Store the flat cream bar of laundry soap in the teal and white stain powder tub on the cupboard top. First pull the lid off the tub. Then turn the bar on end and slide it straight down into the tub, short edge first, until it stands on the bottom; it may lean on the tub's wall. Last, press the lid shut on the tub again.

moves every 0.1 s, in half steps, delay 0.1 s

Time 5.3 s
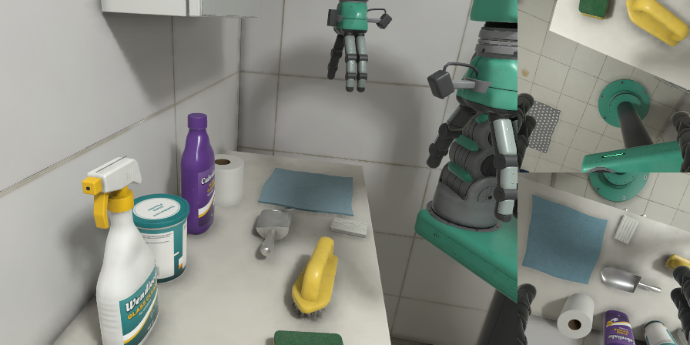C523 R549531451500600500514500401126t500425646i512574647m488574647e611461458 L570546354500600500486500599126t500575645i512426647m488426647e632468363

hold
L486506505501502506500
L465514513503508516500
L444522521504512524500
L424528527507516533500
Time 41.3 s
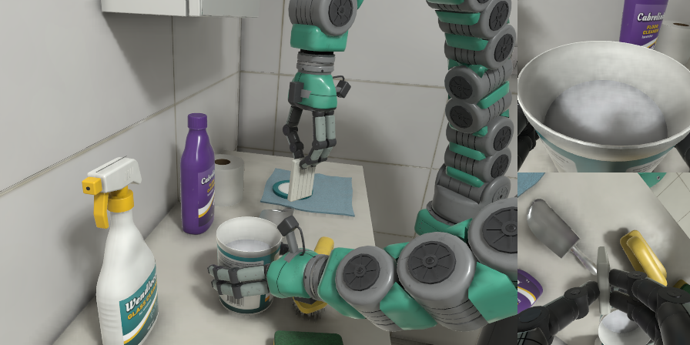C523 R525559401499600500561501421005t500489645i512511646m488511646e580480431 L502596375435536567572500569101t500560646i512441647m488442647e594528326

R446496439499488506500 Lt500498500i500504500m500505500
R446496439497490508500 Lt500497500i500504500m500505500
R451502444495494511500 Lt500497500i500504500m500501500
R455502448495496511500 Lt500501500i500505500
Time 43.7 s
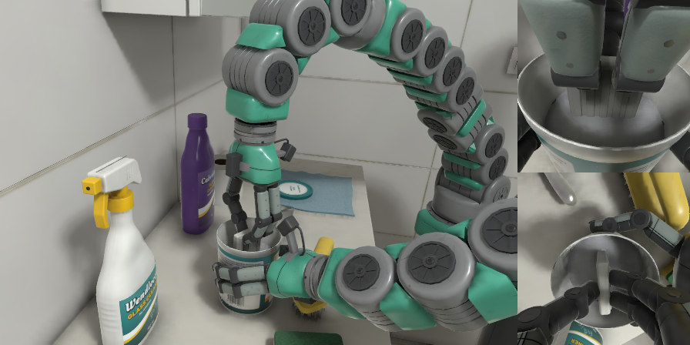C523 R502582374498600500569501428005t500489645i512511646m488511646e555507410 L502596375435536567572500569087t500553646i512450647m488448646e594528326

R500526500500500498500
R500514500
R500506500
hold
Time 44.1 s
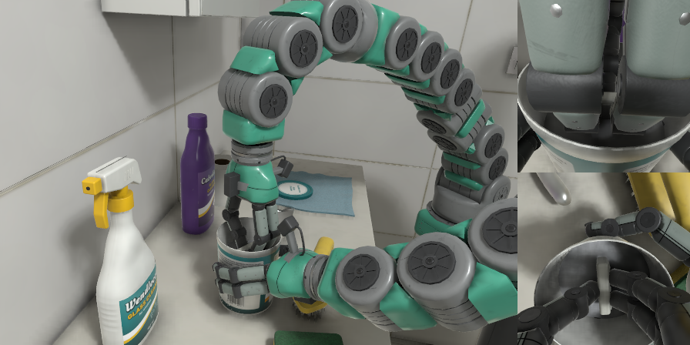C523 R503588374500600500569500428005t500489645i512511646m488511646e554510410 L502596375435536567572500569086t500553646i512450647m488448646e594528326

hold
Rt500514494i500487495m500488495
Rt500505498i500495498m500496498
Rt500499500i500501500m500501500
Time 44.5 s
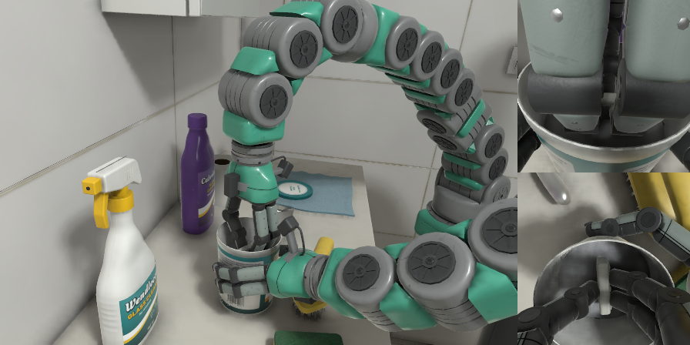C523 R503588374500600500569500428005t500489645i512511646m488511646e554510410 L502596375435536567572500569086t500553646i512450647m488448646e594528326

Rt500499500i500501500m500501500
Rt500498500i500502500m500502500
Rt500498500i500502500m500502500
Ri500502500m500502500
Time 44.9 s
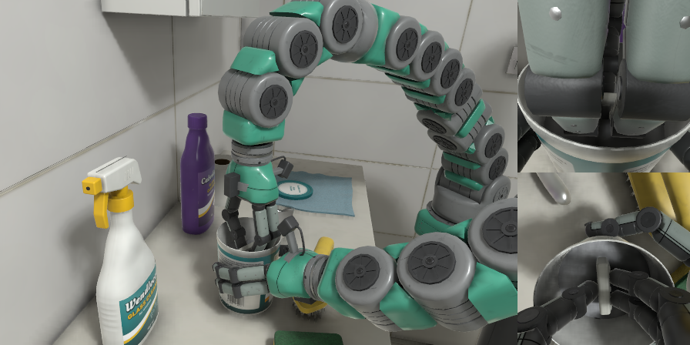C523 R503588374500600500569500428009t500487645i512513647m488513646e554510410 L502596375435536567572500569086t500553646i512450647m488448646e594528326

hold
Rt500499500i500502500
Rm500501500
R500498500
R500490500m500501500
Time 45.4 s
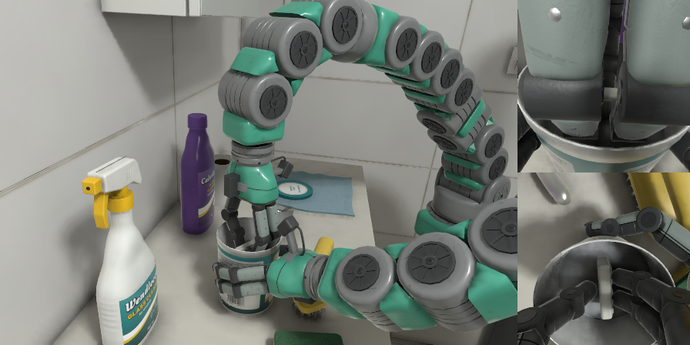C523 R503588374500600500569500428013t500485645i512515647m488514646e554510410 L502596375435536567572500569086t500553646i512450647m488448646e594528326

R500482500m500501500
R500476500
R500476500t500499500
R500486500
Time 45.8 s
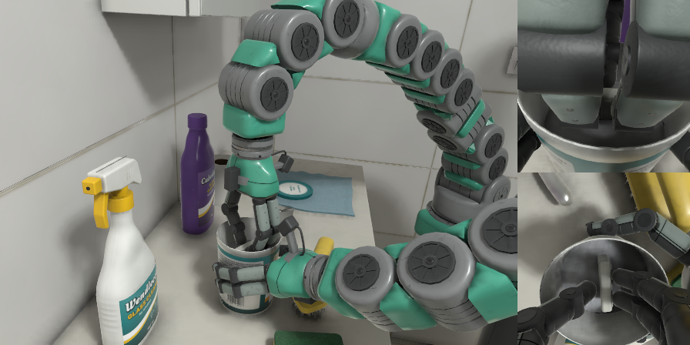C523 R503585374500600500569500428014t500484645i512516647m488515646e554509410 L502596375435536567572500569086t500553646i512450647m488448646e594528326

hold
Rt500499500
hold
Rt500502500i500497500m500498500
